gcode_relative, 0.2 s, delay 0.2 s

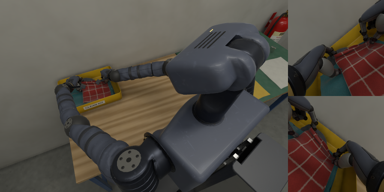R 729 16 41, 25 10 -96, 96 -11 24, 0, tips 15 36 125, 24 50 126, 7 51 126, -10 43 56, -22 42 51. L 779 162 52, 19 -24 -95, -83 49 -28, 40, tips 15 -19 124, 24 -74 125, 6 -74 125, -10 -40 66, -22 -40 59. Base. Camera -17 259 875, 47 -36 -81, -63 -78 -1

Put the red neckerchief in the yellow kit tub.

T1 G91 G1 X3.3 Y0.1 Z0.2 A0.0 B0.0 C0.0 S3.5
T1 M100 (thumb) -0.8 -21.3 4.6
T1 M100 (index) 3.3 19.9 4.0
T1 M100 (middle) 1.6 18.1 3.9
T1 M100 (ring) 0.1 -2.2 7.3
T1 M100 (little) -0.3 -1.0 4.0
T2 G91 G1 X0.0 Y0.0 Z0.0 A0.0 B0.0 C0.0 S40.3
